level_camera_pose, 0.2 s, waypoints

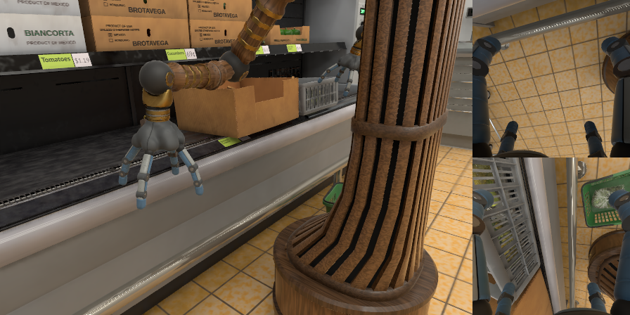R 556 232 1762, -28 94 21, -9 19 -98, 195, tips 0 -118 174, 118 0 174, 0 118 174, -118 0 174. L -218 350 801, -8 100 0, 20 1 98, 195, tips 0 110 179, 110 0 179, 0 -110 179, -110 0 179. Camera 1052, -1 33 94, 100 3 0
R639558691472594521491519402195t500500500i500500500m500500500r500500500 L446587450492600500520501598195t500500500i500500500m500500500r500500500

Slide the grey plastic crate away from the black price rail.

R642569691473594523497523403195m500500501r500500499
